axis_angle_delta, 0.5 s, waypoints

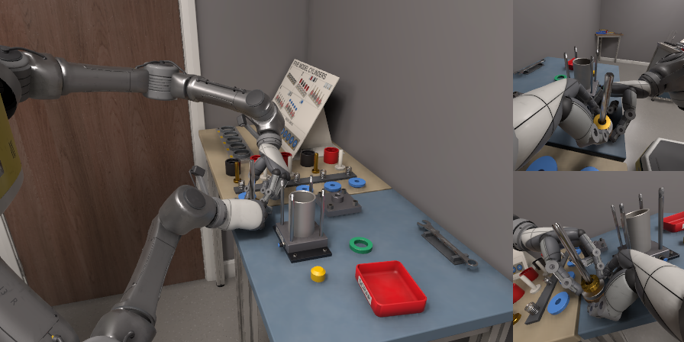R 619 50 16, 31 75 -58, 93 -38 0, 27, tips 13 19 134, 17 77 135, 7 48 68, -11 47 60. L 625 54 48, -55 -26 -79, -44 90 0, 20, tips 14 -23 134, 16 -70 136, 7 -47 80, -11 -44 71. Base. Camera 444 -741 500, 21 89 -42, 97 -24 -2

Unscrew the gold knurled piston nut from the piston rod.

right position: 0.0 0.1 -0.2; rotation: -0.95 -0.29 -0.14 0.3; gripper: 1.2; thumb: 0.0 2.6 -0.5; index: 0.2 -2.5 -0.7; middle: 0.0 0.0 0.0; ring: 0.0 -0.1 0.0
left position: -0.1 0.5 0.0; rotation: 0.00 -0.02 1.00 32.1; gripper: 0.3; thumb: 0.1 -1.5 -0.3; index: 0.2 1.3 -0.4; middle: 0.0 0.0 -0.7; ring: 0.0 0.0 -0.5
base: 0.0 0.0 0.0
